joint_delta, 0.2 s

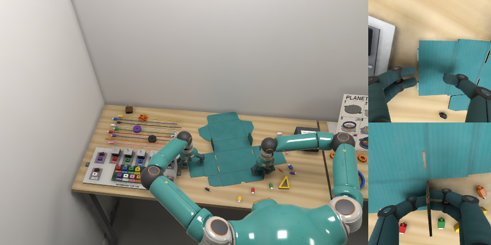R joints 96 51 -86 106 -92 76 -13, 439 -104 12, 0 -1 -100, -1 -100 1, 0, tips 0 -9 129, 12 6 130, -12 6 130. L joints 93 63 -89 84 -76 67 -52, 543 237 17, 0 -15 -99, 1 -99 15, 46, tips 0 32 129, 12 -31 130, -12 -31 131. Torso joints 460. Base. Camera -347 367 1406, 65 -7 -76, -15 -99 -3

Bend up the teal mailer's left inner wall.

R497497497497496497501500t500515488i500489495m500489495 L494496499496497494499501t500500500i500500500m500500500
